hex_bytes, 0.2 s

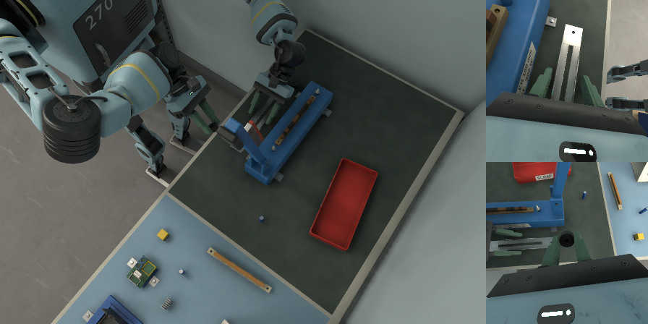R -117 879 469, 52 71 -47, -51 -18 -84, 26. L 18 1032 584, -42 71 -56, -80 0 60, 56. Base. Camera 1055, -3 92 38, 100 4 0

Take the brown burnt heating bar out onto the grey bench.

800800800800800800FF98BE78B68C8008008007E6800800800
